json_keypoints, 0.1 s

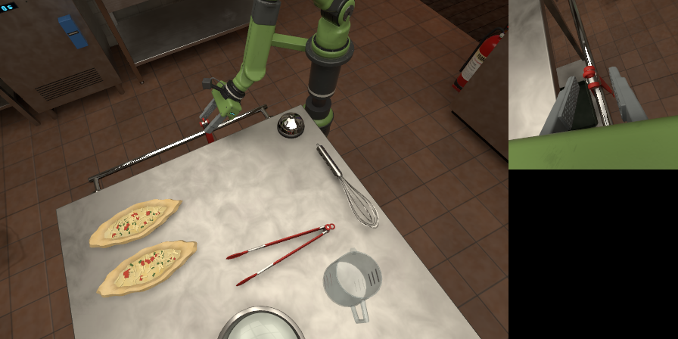R 423 -306 907, 47 -57 -67, -77 -63 -1, 48. Camera 899 68 1628, -44 -21 -87, -32 94 -6
{"arm": {"points": [366.9, -236.9, 987.9, 449.8, -284.1, 907.5, 397.2, -327.0, 907.1]}}

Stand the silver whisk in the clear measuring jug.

{"arm": {"points": [366.5, -229.9, 996.3, 449.3, -277.0, 916.0, 396.8, -320.0, 915.6]}}
